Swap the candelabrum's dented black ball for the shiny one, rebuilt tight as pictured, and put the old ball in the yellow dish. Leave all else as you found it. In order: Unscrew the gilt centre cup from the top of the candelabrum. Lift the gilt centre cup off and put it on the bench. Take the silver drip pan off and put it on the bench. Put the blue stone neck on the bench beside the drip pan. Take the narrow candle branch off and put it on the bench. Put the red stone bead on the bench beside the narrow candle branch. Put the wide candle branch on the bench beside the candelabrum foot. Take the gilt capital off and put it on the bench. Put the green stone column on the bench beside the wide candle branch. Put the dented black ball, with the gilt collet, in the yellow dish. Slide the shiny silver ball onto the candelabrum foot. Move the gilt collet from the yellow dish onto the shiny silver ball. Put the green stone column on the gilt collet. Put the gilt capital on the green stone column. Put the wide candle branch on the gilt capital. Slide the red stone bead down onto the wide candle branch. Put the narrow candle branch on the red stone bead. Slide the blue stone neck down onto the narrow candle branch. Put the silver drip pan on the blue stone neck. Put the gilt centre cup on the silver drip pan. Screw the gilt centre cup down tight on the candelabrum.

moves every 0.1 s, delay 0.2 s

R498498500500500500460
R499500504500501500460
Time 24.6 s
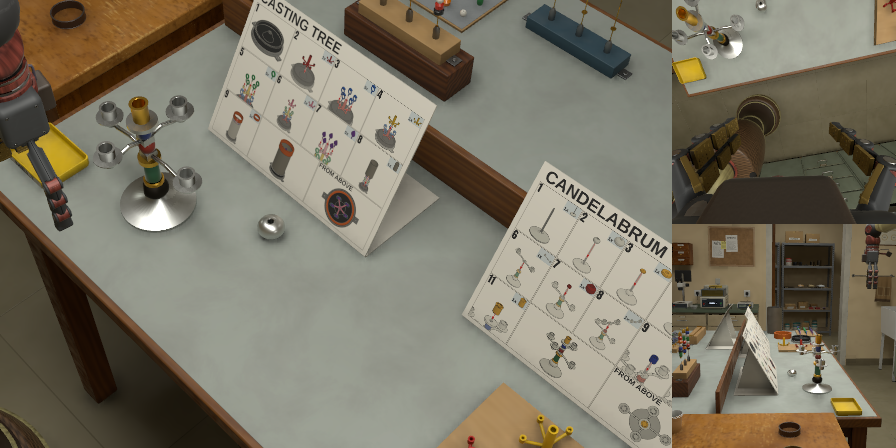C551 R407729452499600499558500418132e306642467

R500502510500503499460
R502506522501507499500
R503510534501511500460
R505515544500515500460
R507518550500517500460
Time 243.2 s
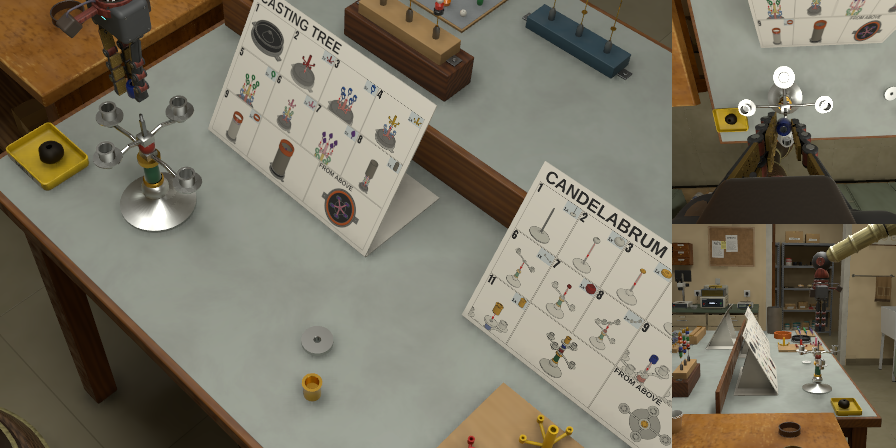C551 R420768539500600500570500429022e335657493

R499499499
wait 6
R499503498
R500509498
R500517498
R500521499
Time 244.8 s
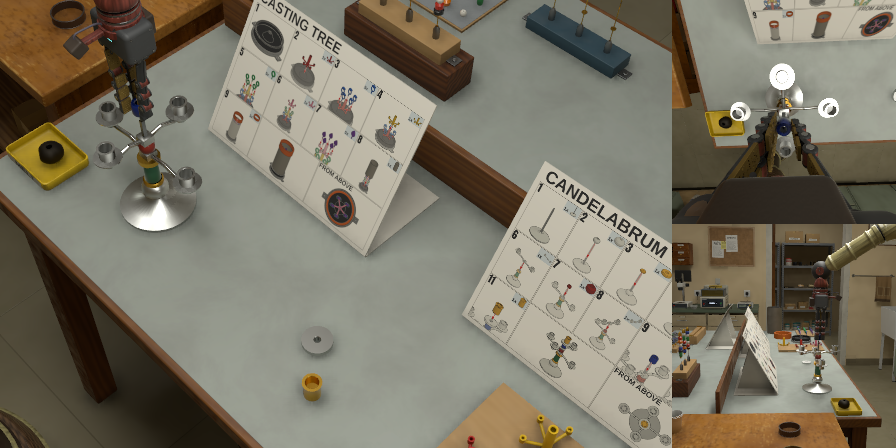C551 R420779538500600500570500429022e339661495

R499507499
R499503499
R499500499
hold
hold
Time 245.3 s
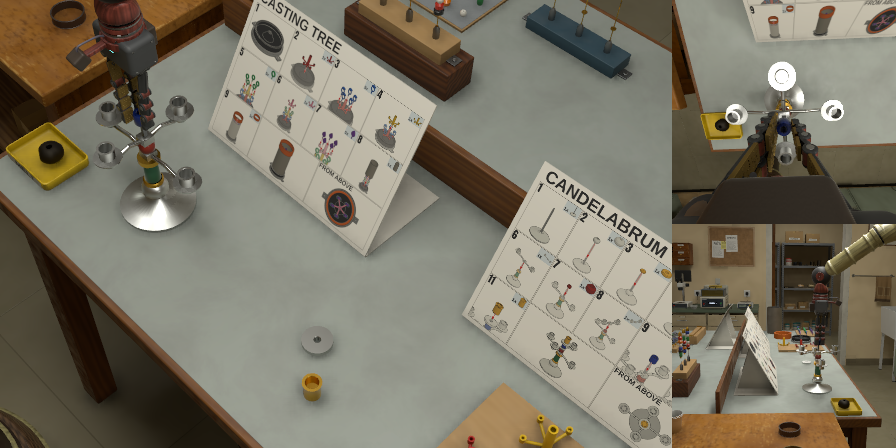C551 R420783538500600500570500429022e340662495

R499503499
R499507499
R499512499
R499514499
R499512499
R499508499
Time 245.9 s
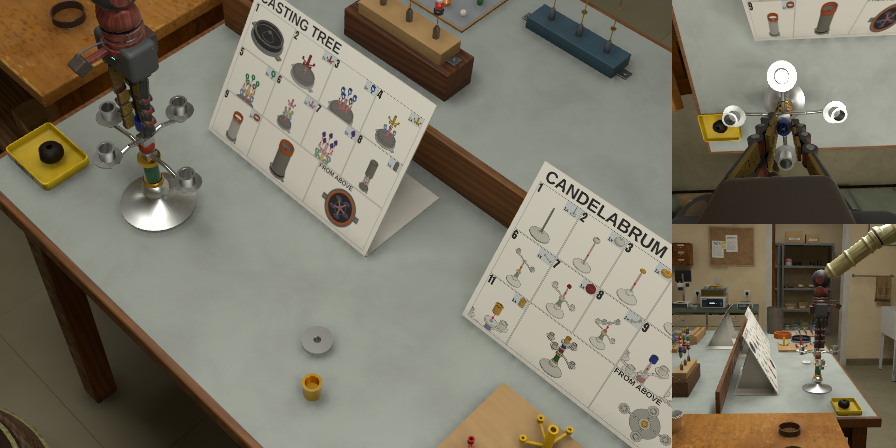C551 R420788538500600500570500429022e342663496

hold
hold
hold
R499498499500500500516
hold
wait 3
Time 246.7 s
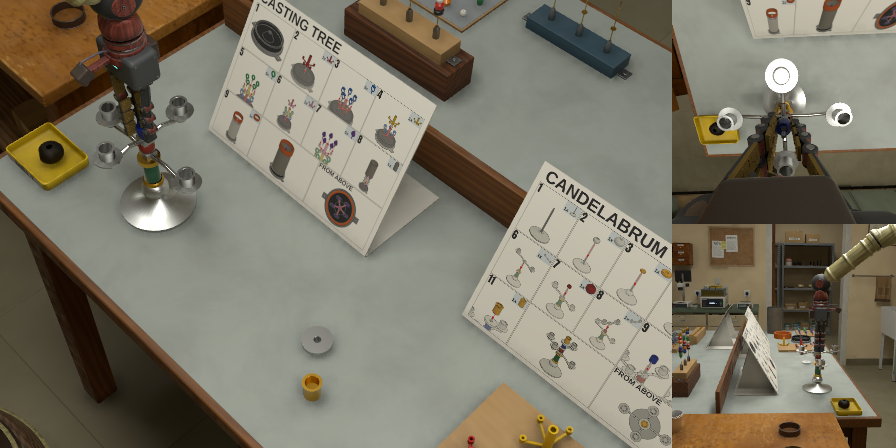C551 R420791538500600500570500429022e343664497

hold
hold
hold
hold
hold
R499493499
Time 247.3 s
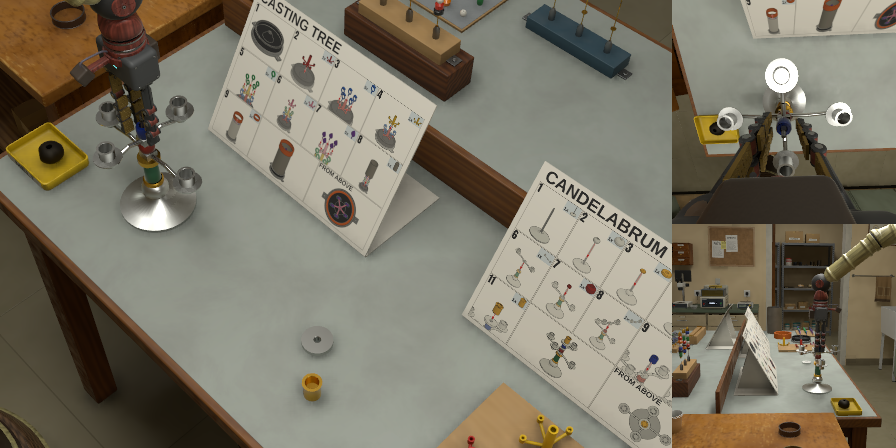C551 R420790538500600500570500429038e343664497

R499485499
R500470499
R500460498500500500530
R506455493
R513460485
R525474474
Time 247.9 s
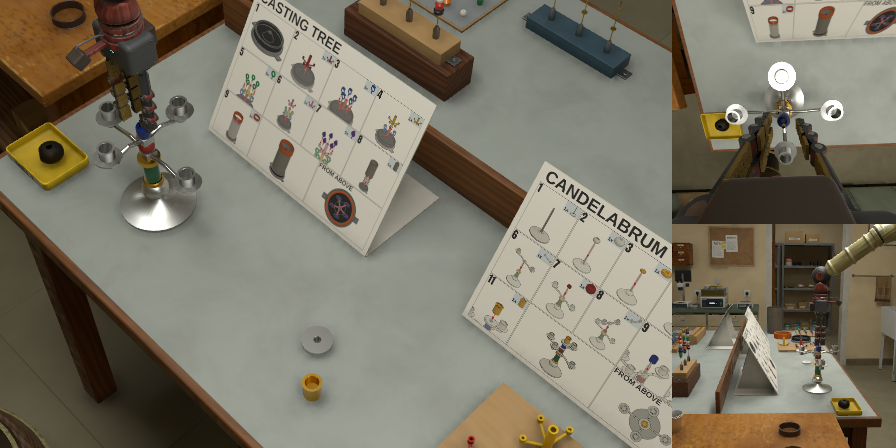C551 R421778538500600500570500429038e338660494

R535489465
R540499460
R540500459
R538499459
R537498459
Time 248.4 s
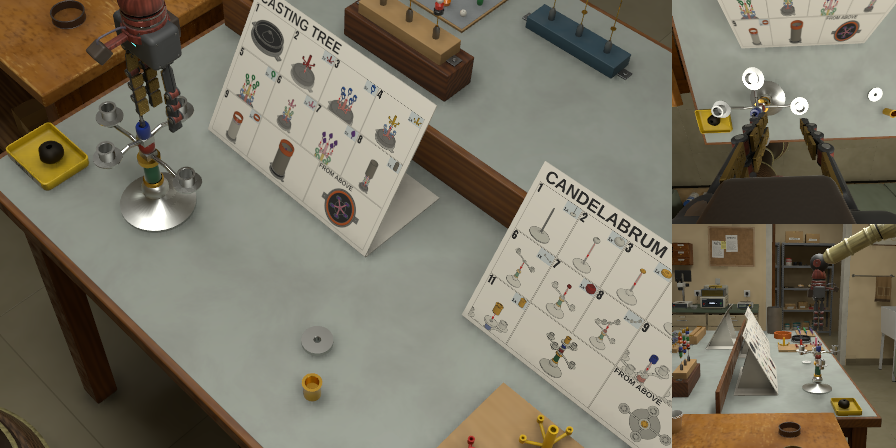C551 R436769523499600500570501429060e347662489

R538498460
R538499460
R539499460
R538500460
R538501461
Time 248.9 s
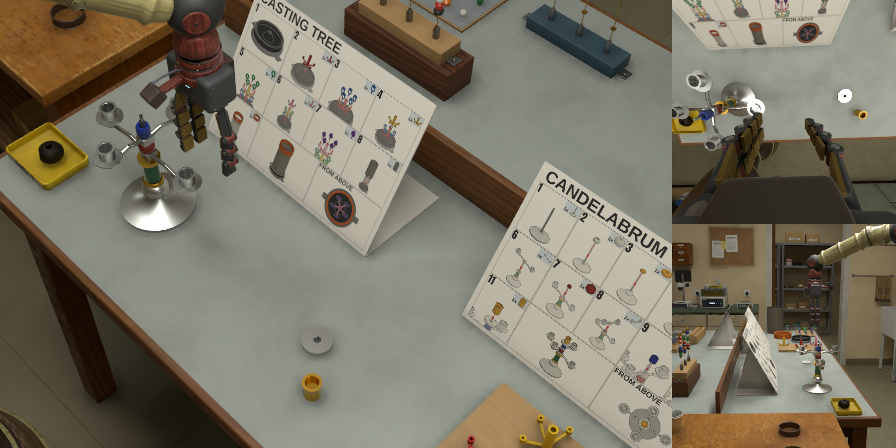C551 R457769502499600500570501429068e361670482

R537502461
R537507462
R535513463
R533523466
R530530469
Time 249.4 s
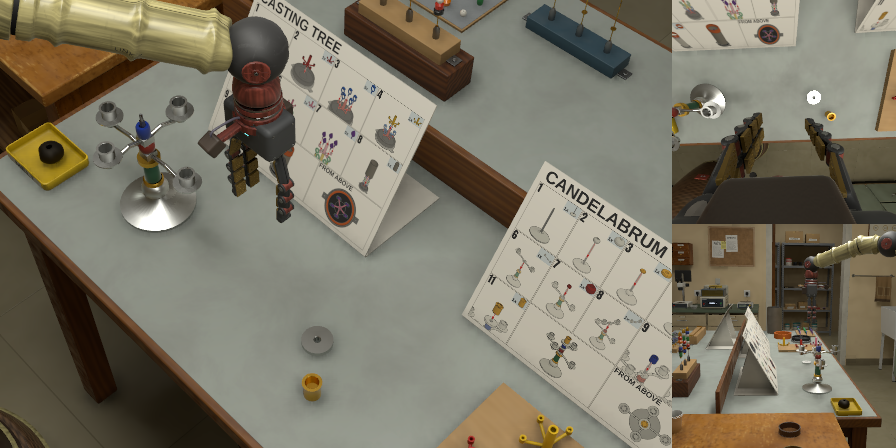C551 R477772482499600500570501429068e377684474

R524539474
R518545480
R511550487
R506552493
R502553497
